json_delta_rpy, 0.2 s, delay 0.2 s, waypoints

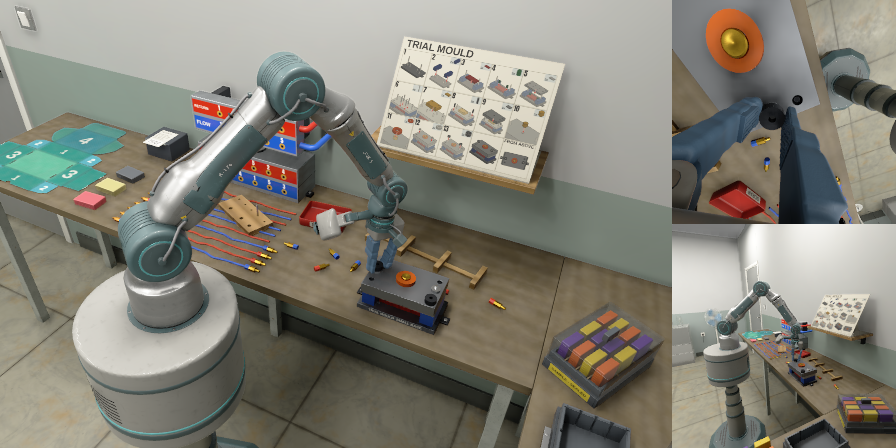R 516 -201 118, -7 4 -100, -90 43 8, 29. Camera -377 -811 1059, 62 51 -60, 65 -76 2

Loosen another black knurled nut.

{"arm": {"position": {"x": -1.3, "y": -7.4, "z": -0.1}, "rotation": {"roll": -0.6, "pitch": 0.3, "yaw": 30.0}, "grip": 0.20}}
